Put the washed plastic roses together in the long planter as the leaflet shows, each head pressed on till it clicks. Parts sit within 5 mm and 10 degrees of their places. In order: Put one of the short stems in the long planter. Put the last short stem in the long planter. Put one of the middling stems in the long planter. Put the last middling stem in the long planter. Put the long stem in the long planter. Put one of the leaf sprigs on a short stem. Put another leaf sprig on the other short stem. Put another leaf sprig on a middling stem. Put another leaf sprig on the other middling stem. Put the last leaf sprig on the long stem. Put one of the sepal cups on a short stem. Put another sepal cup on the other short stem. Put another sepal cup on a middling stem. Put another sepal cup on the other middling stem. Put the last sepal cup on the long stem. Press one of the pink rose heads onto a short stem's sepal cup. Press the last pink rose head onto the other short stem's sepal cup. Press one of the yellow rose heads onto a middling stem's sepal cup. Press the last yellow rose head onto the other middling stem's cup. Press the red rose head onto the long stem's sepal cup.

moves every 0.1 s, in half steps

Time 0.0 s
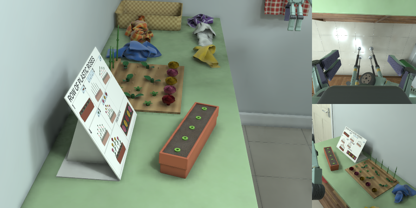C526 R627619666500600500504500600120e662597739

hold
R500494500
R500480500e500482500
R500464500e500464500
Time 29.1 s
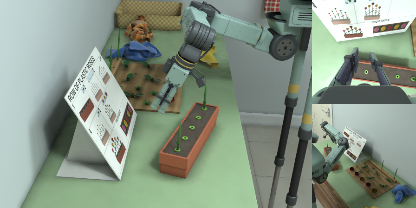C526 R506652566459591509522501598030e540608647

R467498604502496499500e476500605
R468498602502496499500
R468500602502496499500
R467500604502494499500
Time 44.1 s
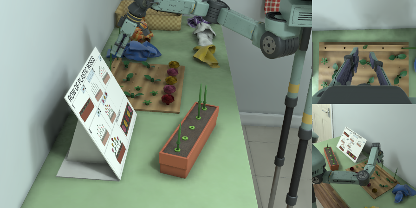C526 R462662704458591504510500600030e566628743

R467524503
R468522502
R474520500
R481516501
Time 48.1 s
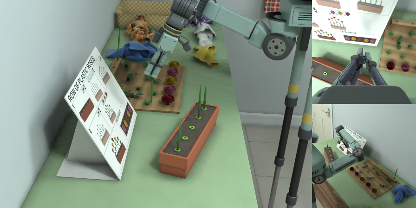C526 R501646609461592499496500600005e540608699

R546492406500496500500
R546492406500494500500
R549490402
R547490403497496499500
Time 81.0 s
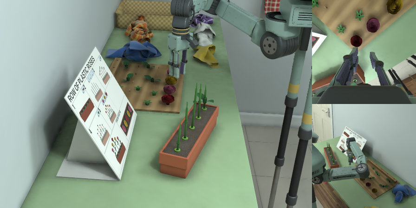C526 R524664658500600500573500568032e563616738

R454528588500492500500
R454530588502490499500
R455530590503490501500
R454528588501492502500
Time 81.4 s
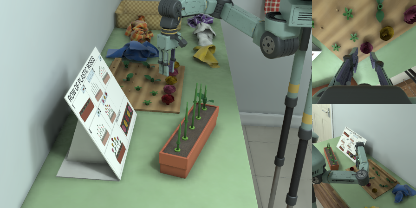C526 R514670677500600500568500573032e571623745

R452528589500492500500
R454530588502490499500
R457528585501490502500
R461524574501494502500
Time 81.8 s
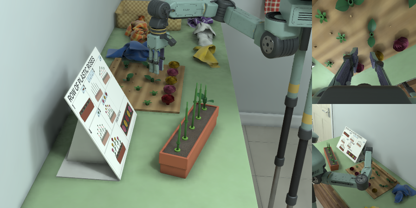C526 R505676694501600500564500577032e576628749

R467520563501494502500
R476514542
R485510528503498501500
R495504513
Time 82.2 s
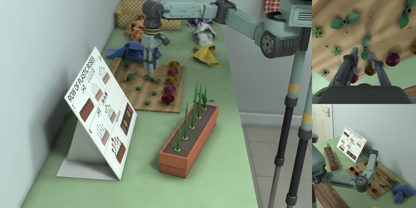C526 R499680707500600500561500580032e577630750

hold
hold
hold
hold
R499502498500504500505
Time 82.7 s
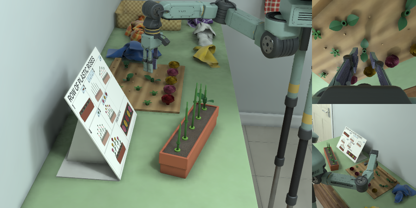C526 R499680707500600500561500580032e577630750

R500506496500510500500
R500508496500514500500
R502510495500516500500
R502520495500518500500
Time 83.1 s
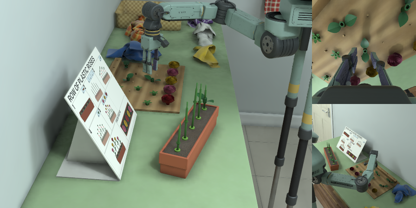C526 R499681707500600500567500575037e577630750

R502528495500516500500
R501534497
R500534500500502500500
R500528500
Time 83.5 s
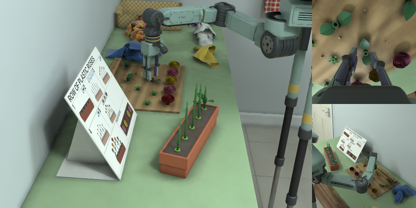C526 R499688706500600500573499568037e577634750

R499518498
R500508500
hold
hold
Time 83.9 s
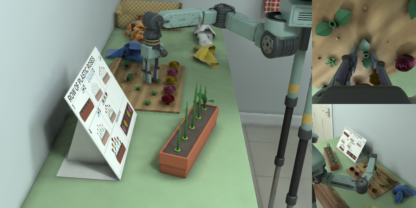C526 R499691706500600500573500568037e577635751

R500500500498500501477
hold
hold
hold
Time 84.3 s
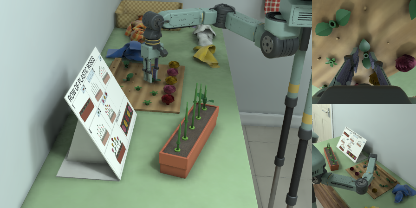C526 R499691706500600500573500568026e577635751

hold
hold
hold
hold
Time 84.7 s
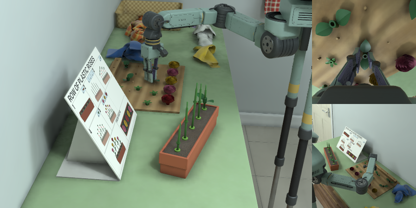C526 R499691706500600500573500568020e577635751

R500474496
R501450487
R502444458502502499500
R505450427
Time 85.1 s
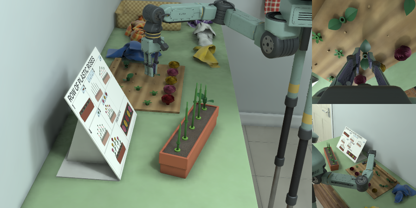C526 R499681699500600500574500568020e575630749

R506462404500502500500
R509470395500504500500
R508476393
R509476390498502501500
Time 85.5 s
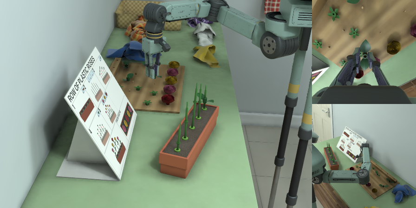C526 R501675677500600501575500566020e565625741

R509476390497502499500
R507476391498504501500
R507476391500504500500e446486438
R507474391
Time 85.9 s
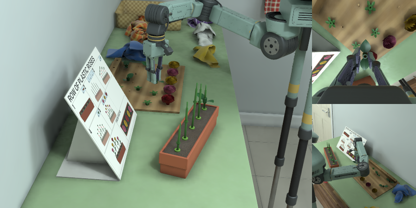C526 R503669653500600501577500564020e553621729

R507474391500502500500
R508476393498504501500
R508476393
R507476391498502501500
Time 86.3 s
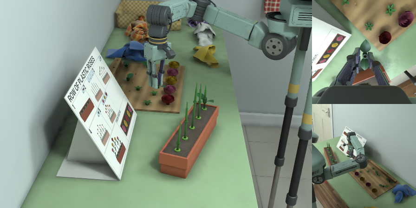C526 R504664629500600500578500563020e543617712

R509476390498502501500
R508476393498504501500
R508476393
R508476393500502500500
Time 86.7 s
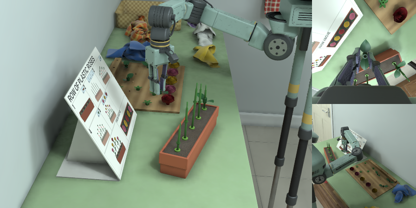C526 R506659606500600500579500561020e537613692

R508476393500504500500
R509476390
R508476393499502503500
R507476396499502503500
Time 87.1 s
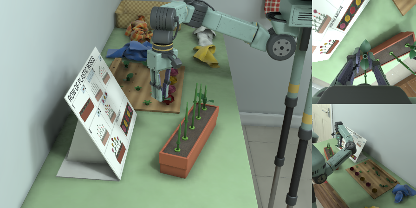C526 R507653582501600501581499559020e535610668

R506476394498504501500
R508476393
R507476391499502503500
R507478396499502503500
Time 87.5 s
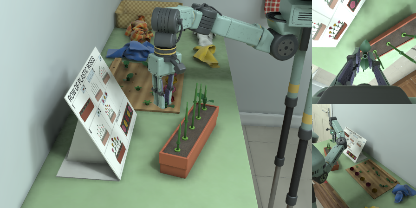C526 R509648558501600500582499557020e541609642

R504486405499504503500
R503496423
R501512454
R501522480
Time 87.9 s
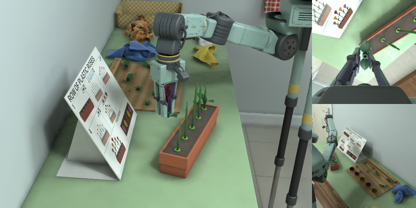C526 R510648544500600500583500556020e552610621

R497518497
hold
hold
hold
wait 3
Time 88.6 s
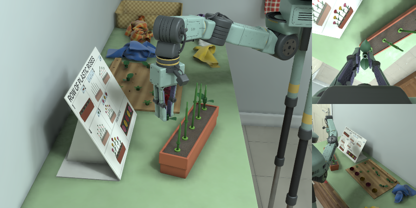C526 R510650544500600500583500556020e551611621

R513500499
R528502499
R536504498
R538504497
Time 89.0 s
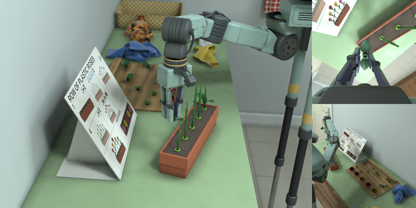C526 R516650544499600500583500556020e549610625

R532504498
R521502498
R511508500
R504514500
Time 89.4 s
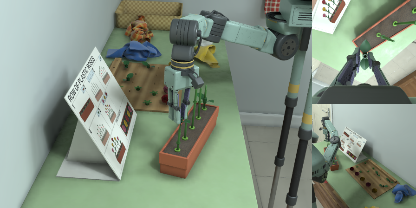C526 R520652544500600500583500556020e548610627

R500520500
R499522498
R499520498
R500516500
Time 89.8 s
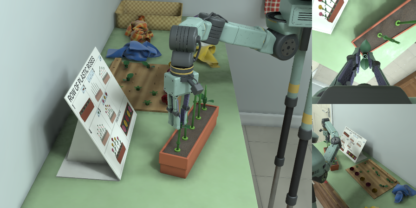C526 R520656543500600500583500556020e547612628

R501516502
R500514500
hold
R500502500
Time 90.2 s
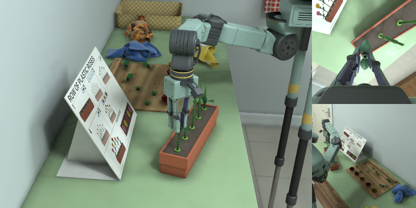C526 R520658543500600500583500556020e546614628

hold
hold
R498512501
R498526501
R496536502
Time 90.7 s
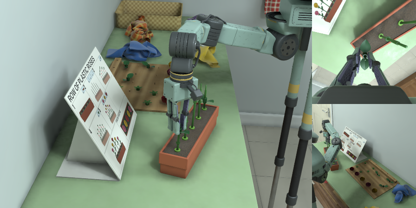C526 R520661543500600500583500556020e545615629

R496538502
R498532501
R500520500
R500510500
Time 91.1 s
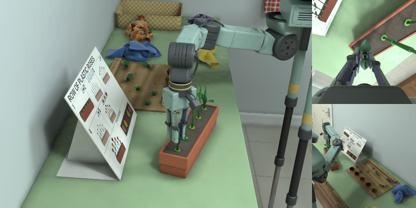C526 R519668544500600500583500556020e544618630

R498506501500500500513
hold
hold
hold
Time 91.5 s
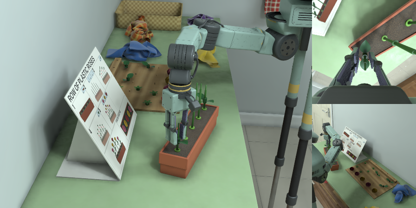C526 R519668544500600500583500556031e543618630

hold
hold
hold
hold
R500474500
